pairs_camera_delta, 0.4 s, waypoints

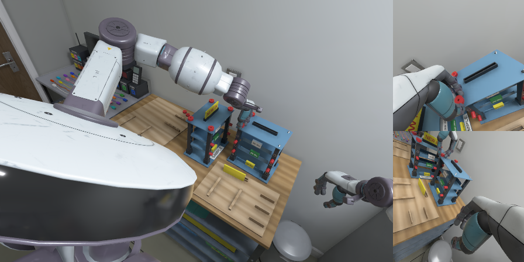R 486 252 792, -5 73 68, -3 -68 73, 31, tips 22 32 153, 33 84 154, 9 83 154. L 212 -35 979, -6 73 68, -53 55 -65, 17, tips 22 -38 153, 35 -76 155, 8 -75 154. Base. Camera 890, 5 -74 -67

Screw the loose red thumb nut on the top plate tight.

R: position x=+1 y=+0 z=+0 grip=-1 thumb thumb_x=+0 thumb_y=+0 thumb_z=+0 index index_x=+0 index_y=+0 index_z=+0 middle middle_x=+0 middle_y=+0 middle_z=+0 | L: position x=+0 y=-1 z=+0 rotation rx=-2.7 ry=+26.6 rz=+23.2 grip=-15 thumb thumb_x=+0 thumb_y=-13 thumb_z=-3 index index_x=-2 index_y=+9 index_z=-3 middle middle_x=+0 middle_y=+6 middle_z=-2 | base forward=+0 left=+0 turn_left=+0.0
